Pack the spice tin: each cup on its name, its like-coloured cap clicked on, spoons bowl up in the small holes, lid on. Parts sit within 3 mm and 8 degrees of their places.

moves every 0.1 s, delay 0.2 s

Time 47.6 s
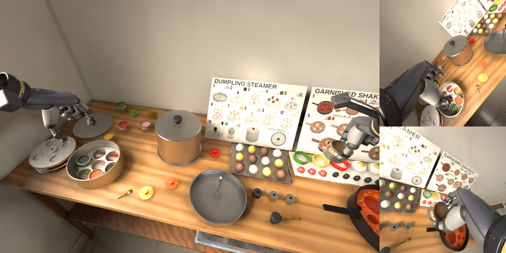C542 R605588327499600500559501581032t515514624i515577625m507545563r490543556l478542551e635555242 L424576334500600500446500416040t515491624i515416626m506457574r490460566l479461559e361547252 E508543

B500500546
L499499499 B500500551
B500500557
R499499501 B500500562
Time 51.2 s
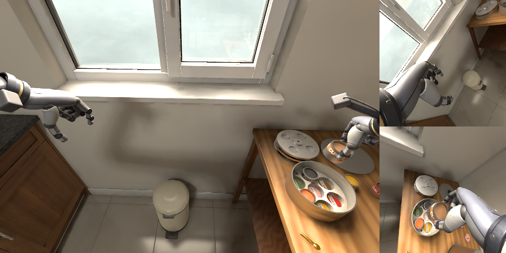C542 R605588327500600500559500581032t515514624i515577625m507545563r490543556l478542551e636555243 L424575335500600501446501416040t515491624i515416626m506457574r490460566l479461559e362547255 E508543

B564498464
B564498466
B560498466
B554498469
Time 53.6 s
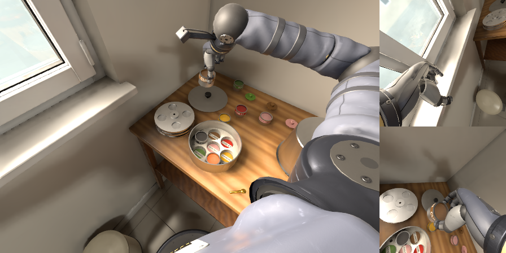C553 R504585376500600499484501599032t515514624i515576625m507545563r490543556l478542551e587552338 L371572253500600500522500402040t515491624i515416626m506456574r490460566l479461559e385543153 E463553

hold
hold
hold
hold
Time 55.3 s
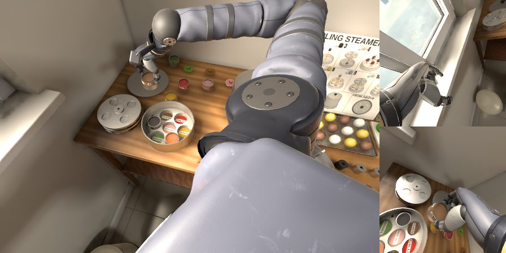C557 R466602365503600505415500552032t515514624i515576625m507545563r490543556l478542551e566548355 L371571212500600500553500415040t515491624i515416626m506456574r490460566l479461559e417542121 E444558

R510523493501481500500
R509524493501481500500
R509524494502482500500
R508525495502485500500
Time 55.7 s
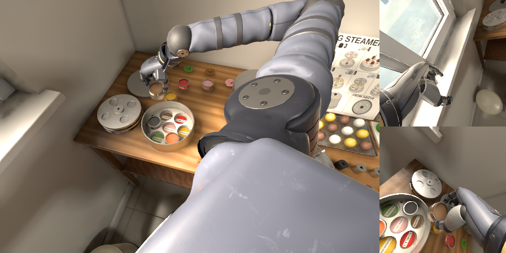C557 R470612362502600507403500526032t515514624i515576625m507545563r490543556l478542551e571546352 L371571212500600500553500415040t515491624i515416626m506456574r490460566l479461559e417542121 E444558

R507528495501489499500
R506534496500494499500t500525495
R505539497500498500500
R503533498
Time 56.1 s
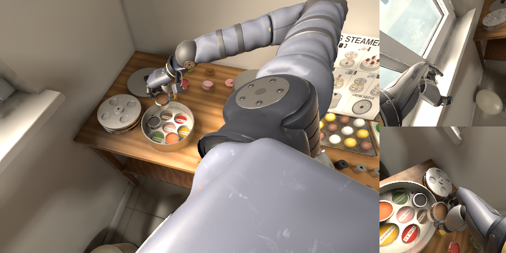C557 R473625360501600509400500509032t515514624i515576625m507545563r490543556l478542551e571547353 L371571212500600500553500415040t515491624i515416626m506456574r490460566l479461559e417542121 E444558

R501523499
R500511500
R500503499
Rt503525496
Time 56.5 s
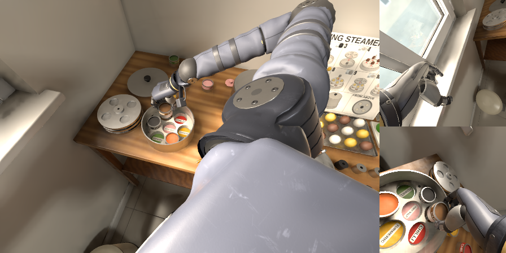C557 R474636360501600509400500509032t513514624i515576625m507545563r490543556l478542551e569550354 L371571212500600500553500415040t515491624i515416626m506456574r490460566l479461559e417542121 E444558

hold
R500500500
R500502501
R499505501
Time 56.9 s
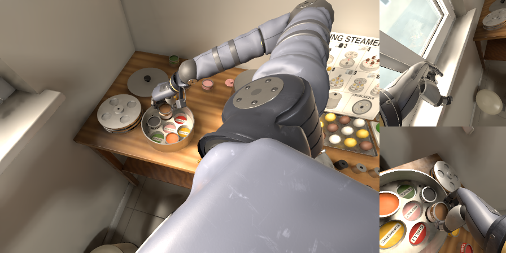C557 R474636360501600509400500509032t514514624i515576625m507545563r490543556l478542551e568550354 L371571212500600500553500415040t515491624i515416626m506456574r490460566l479461559e417542121 E444558

R499506501
R499507501
R499509501
R500512500
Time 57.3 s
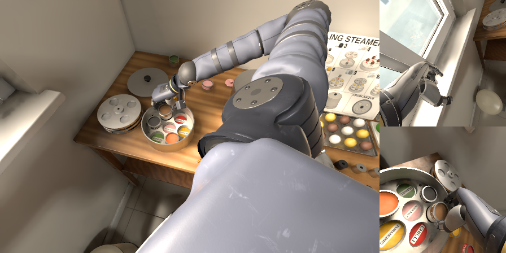C557 R474638360501600509400500509032t514514625i515576625m507545563r490543556l478542551e567551355 L371571212500600500553500415040t515491624i515416626m506456574r490460566l479461559e417542121 E444558

R501513500
R500513501
R499507501
hold
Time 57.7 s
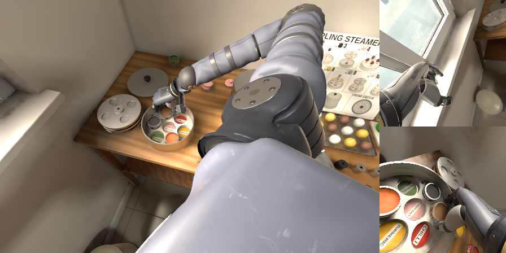C557 R473643360500600509400500509032t515513625i515576625m507545563r490543555l478542551e565553355 L371571212500600500553500415040t515491624i515416626m506456574r490460566l479461559e417542121 E444558

hold
R501504501499500499500
hold
hold
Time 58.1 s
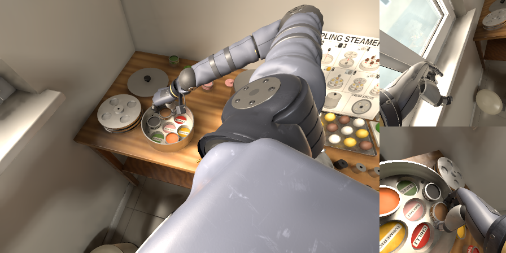C557 R473643361500599510400499509032t515513625i515576625m507545563r490543555l478542551e565554356 L371571212500600500553500415040t515491624i515416626m506456574r490460566l479461559e417542122 E444558

hold
R501495501
R501486502
R500478501
R500476499
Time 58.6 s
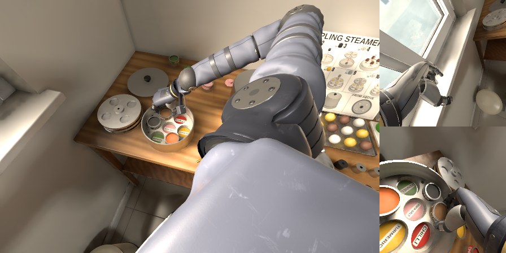C557 R474642360501599510400500509032t515513625i515576625m507545563r490543555l478542551e566552355 L371571212500600500553500415040t515491624i515416626m506456574r490460566l479461559e417542121 E444558

hold
R500499500
hold
hold
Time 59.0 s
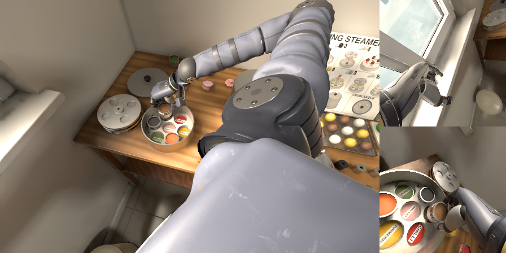C557 R473634360501600510400500509032t515513625i515576625m507545563r490543555l478542551e568550354 L371571212500600500553500415040t515491624i515416626m506456574r490460566l479461559e417542121 E444558

R500500500
R500500499
hold
Rt500525495
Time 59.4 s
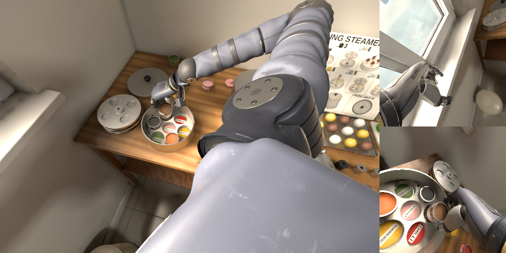C557 R474636360501600509400500509032t515513625i515576625m507545563r490543555l478542551e568550354 L371571212500600500553500415040t515491624i515416626m506456574r490460566l479461559e417542121 E444558

R500503500499500500500
R499506500498500500500
R499507499498500500500
R499508499498500501500
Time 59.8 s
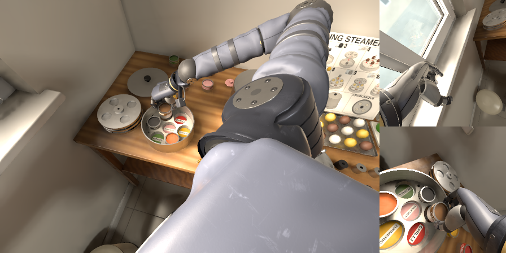C557 R474637360501600508400500509032t514513625i515576625m507545563r490543555l478542551e567551355 L371571212500600500553500415040t515491624i515416626m506456574r490460566l479461559e417542121 E444558

R500510499
R501511499499500500500
R500512500
R500512500
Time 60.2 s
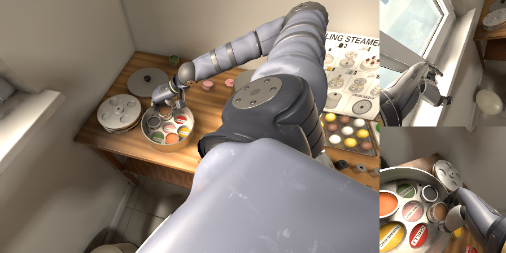C557 R473640360500600506400500509032t514513624i515576625m507545563r490543555l478542551e566553355 L371571212500600500553500415040t515491624i515416626m506456574r490460566l479461559e417542121 E444558

R500507500
R501506500
Rt503526495i503478495
hold
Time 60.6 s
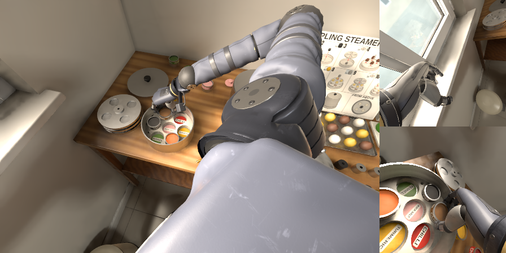C557 R473643360500600507400499509033t514513624i515575625m507545563r490543555l478542551e565554356 L371571212500600500553500415040t515491624i515416626m506456574r490460566l479461559e417542122 E444558

hold
hold
hold
R501497501
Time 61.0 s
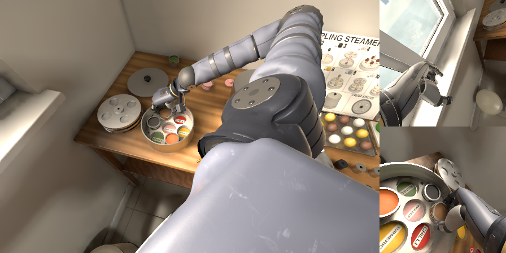C557 R473643360500600507400499509033t514513624i516575625m507545563r490543555l478542551e565554356 L371571212500600500553500415040t515491624i515416626m506456574r490460566l479461559e417542122 E444558

R501487502
R500478501
R501475499
R500485499
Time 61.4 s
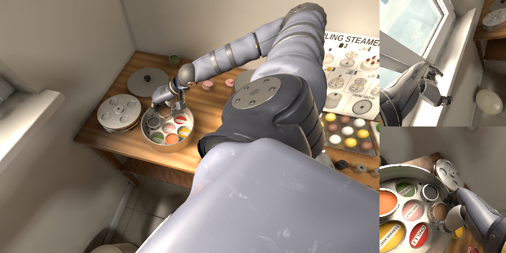C557 R473638360501600506400500509032t514513624i516576625m507545563r490543555l478542551e567551354 L372571212500600500553500415040t515491624i515416626m506456574r490460566l479461559e417542121 E444558

R500499499
hold
hold
hold
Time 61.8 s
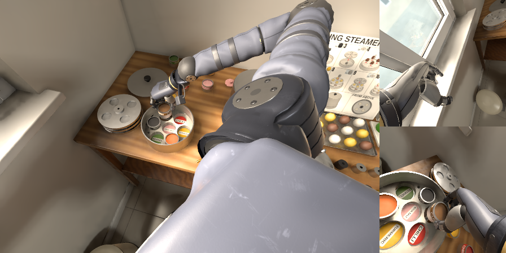C557 R473635360501600506400500509032t514513624i516576625m507545563r490543555l478542551e568550355 L371571212500600500553500415040t515491624i515416626m506456574r490460566l479461559e417542122 E444558

hold
Rt503525496
hold
R500502501501500500500
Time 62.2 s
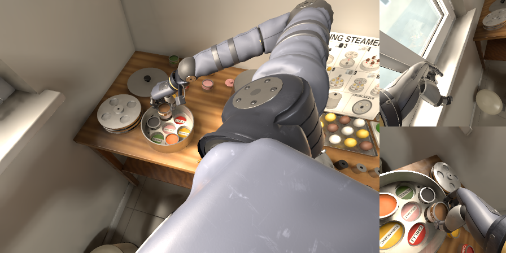C557 R473635360500600506400500509032t514513624i516576625m507545563r490543555l478542551e568550354 L371571212500600500553500415040t515491624i515416626m506456574r490460566l479461559e417542121 E444558

R500505501502500500500
R500507500502500500500
R500508500502500500500
R501509500502500500500
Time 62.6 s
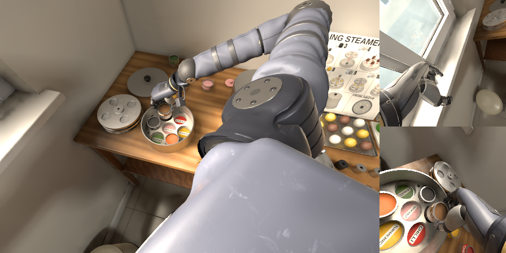C557 R473637360500600508400500509032t515513625i516576625m507545563r490543555l478542551e567551354 L371571212500600500553500415040t515491624i515416626m506456574r490460566l479461559e417542121 E444558

R501511500
R501512500
R501515502
R499511501
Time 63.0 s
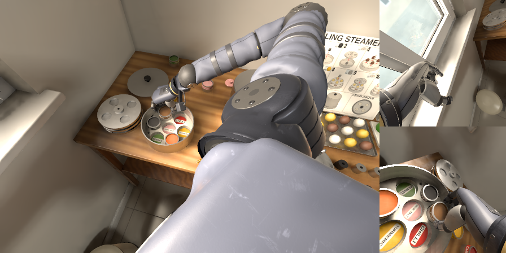C557 R473642360501600509400500509032t516513625i516576625m507545563r490543555l478542551e566553355 L371571212500600500553500415040t515491624i515416626m506456574r490460566l479461559e417542122 E444558

hold
hold
R501505501
hold
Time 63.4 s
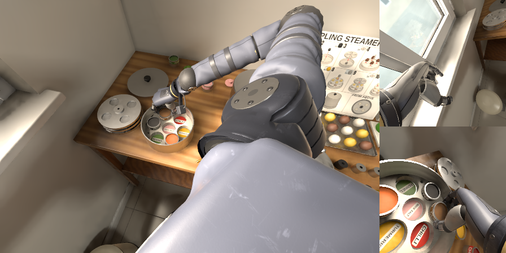C557 R473643361500599510400499509032t516513625i516576625m507545563r490543555l478542551e565554356 L371571212500600500553500415040t515491624i515416626m506456574r490460566l479461559e417542122 E444558

hold
R501496502
R501487502
R500478501499500499500
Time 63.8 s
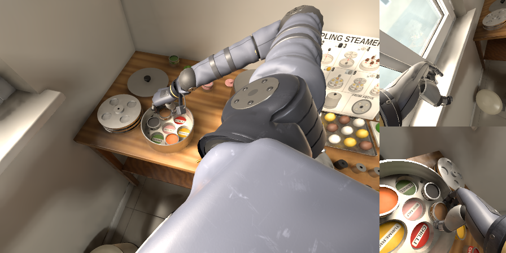C557 R473643360500599510400499509032t516513625i516576625m507545563r490543555l478542551e566553356 L371571212500600500553500415040t515491624i515416626m506456574r490460566l479461559e417542122 E444558

R500475499
R501486499
R500499500
hold
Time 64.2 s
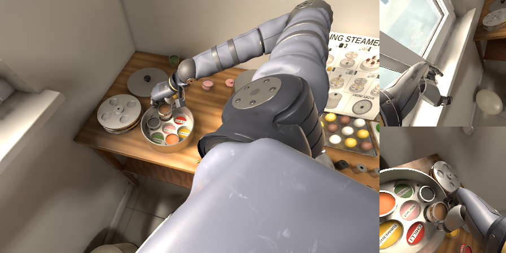C557 R473635360501600510400500509032t516513625i516576625m507545563r490543555l478542551e568550354 L371571212500600500553500415040t515491624i515416626m506456574r490460566l479461559e417542121 E444558

hold
hold
hold
Rt500526495
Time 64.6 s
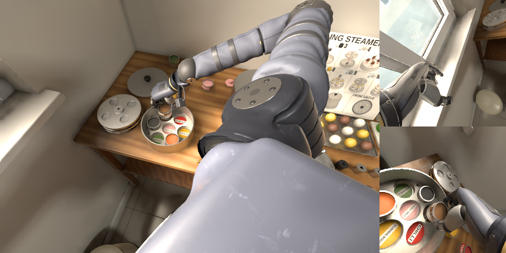C557 R473636360501600509400500509032t516513625i516576625m507545563r490543555l478542551e568550354 L371571212500600500553500415040t515491624i515416626m506456574r490460566l479461559e417542121 E444558

hold
R500502499
R499504498
R499506497
